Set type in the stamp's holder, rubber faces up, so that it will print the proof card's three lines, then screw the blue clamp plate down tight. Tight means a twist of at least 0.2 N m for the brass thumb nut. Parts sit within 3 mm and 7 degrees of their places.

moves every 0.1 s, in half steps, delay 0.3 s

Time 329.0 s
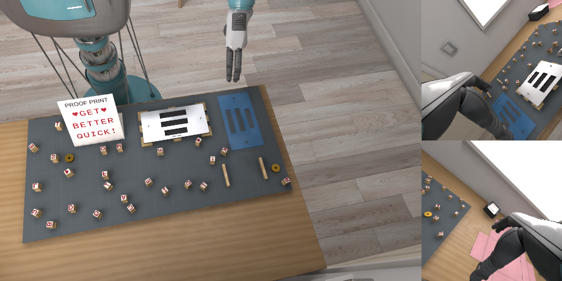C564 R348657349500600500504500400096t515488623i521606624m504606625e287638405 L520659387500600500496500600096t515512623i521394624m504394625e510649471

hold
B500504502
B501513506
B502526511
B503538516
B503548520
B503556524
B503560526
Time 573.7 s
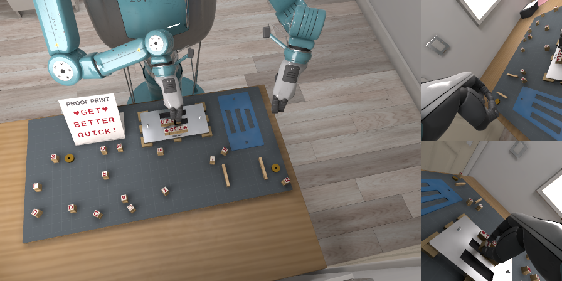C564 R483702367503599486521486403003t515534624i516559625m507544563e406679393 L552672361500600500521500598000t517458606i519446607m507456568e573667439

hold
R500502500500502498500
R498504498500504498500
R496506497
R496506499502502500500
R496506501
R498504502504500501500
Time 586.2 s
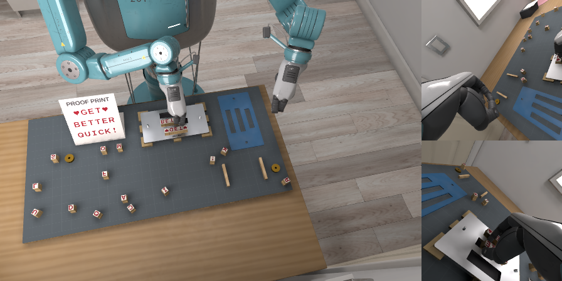C564 R485706367501600500518500402006t516532624i516561625m506545562e411680396 L552672361500600500521500598000t517458606i519446607m507456568e573667439

Ri499501500
hold
Ri499502500
hold
hold
Lt501499501i500500502
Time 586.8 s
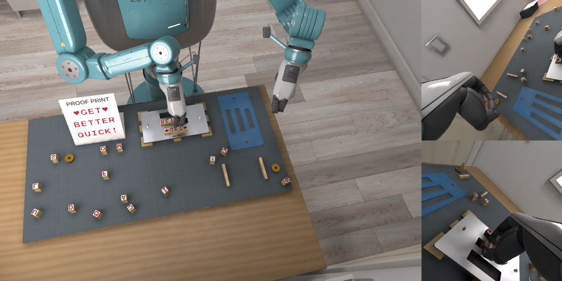C564 R485706367501600500518500402007t516532624i516561625m506545562e411680396 L552672361500600500521500598000t517458606i519446607m507456568e573667439

Lt501508510i498490512m500500501
Ri500502500 Lt501526518i496470518m500500502
Lt498542516i496456513m500499504
Lt499544507i499461503m500500505
Li501478498
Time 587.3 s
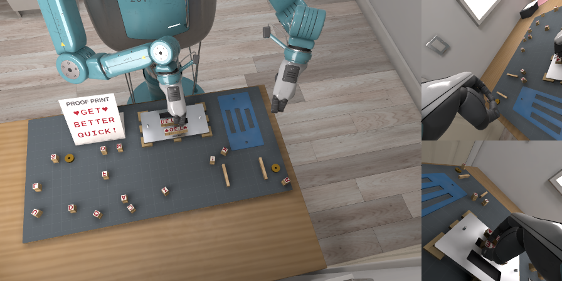C564 R485706367501600500518500402007t516532624i516562625m506545562e411680396 L552672361500600500521500598000t518462612i518441616m507456568e573667439

Lt499514498
Lt498506499i500497500
Ri500501501
hold
R500498500 L501502496500502500500t500491502i500509502
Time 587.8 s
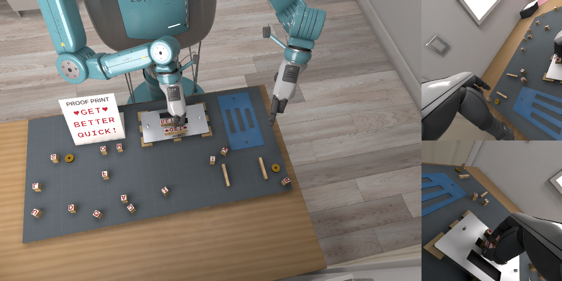C564 R485706367501600500518500402007t516532624i516562624m506545562e411680396 L552672361500600500521500598070t516511623i516395624m507456574e573667439

R500488500 L504512484498510498500t500485502i500515502
R500474500 L511524465499522494500t500485501i500515501
R498458498t500499500m500500502 L521540440497536490500t500489500i500511500
R491448495500498500500t500498500i500501500m500499507 L526554419494550485500t500491499i500510499
R472448484500494500500i499501500m500499505e482484473 L530564407490558484500t500489500i500511500
R446454470500488500500i499501500m500499507e452482469 L532566406488560484500t500488500i500512500
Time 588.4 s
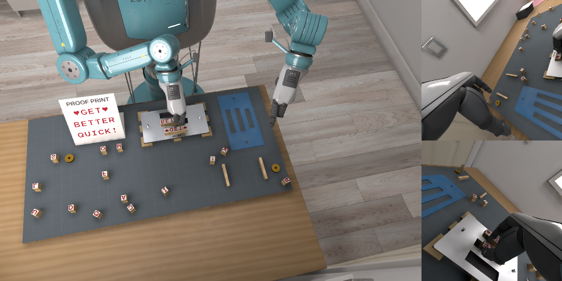C564 R485703367501600500518500402008t516532624i516563625m506545562e411680395 L553675357502600500529500596052t515499625i515409626m507456574e573666438

R421462456500484502500m500501504e423482471 L532564408486558486500t500489500i500512500
R406466448500480502500t500499501m500501504e402478476 L529562411486556488500t500491500i500512500
R397466443502478500500m500500502 L527560423487548490500t500491500i500505500
R393464442502478500500m500500502 L521554440489538492500t500495500i500502500
R393464442500478500500 L511536465493522495500t500497499i500505499
